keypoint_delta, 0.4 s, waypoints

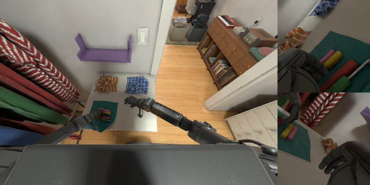R -70 660 304, -30 94 16, -83 -34 44, 30, tips 13 18 104, 18 61 105, 3 61 105, -11 61 103, -23 62 91. L -281 697 217, 0 100 1, -27 1 -96, 41, tips 13 -13 104, 18 -66 105, 3 -66 105, -10 -67 102, -23 -69 92. Base. Head 0 57. Camera 1548, 1 84 54, 100 -1 0

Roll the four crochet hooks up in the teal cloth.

R500500500504502498496498502t500500500l500500500 L500513499499500495502500504t500500500i500500500m500500500r500500500 B500500500
